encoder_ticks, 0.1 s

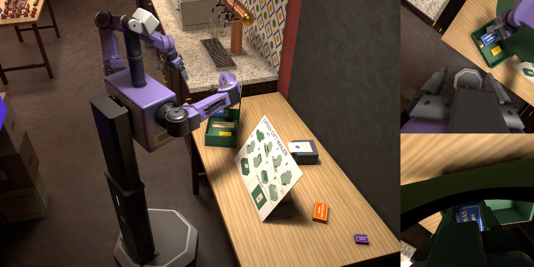R joints 93 4 66 60 -51 -84 125, 576 -1 116, 0 0 -100, -74 -67 0, 57. L joints 164 45 50 137 -38 -81 96, 367 140 374, 34 0 -94, 0 -100 0, 90. Torso joints 811. Base. Camera -569 -1200 1279, 48 61 -62, 77 -64 -3
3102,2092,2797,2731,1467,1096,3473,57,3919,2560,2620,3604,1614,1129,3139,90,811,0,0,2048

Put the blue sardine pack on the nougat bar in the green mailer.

3060,2077,2779,2688,1450,1130,3438,48,3919,2558,2621,3604,1614,1129,3140,90,811,0,0,2048
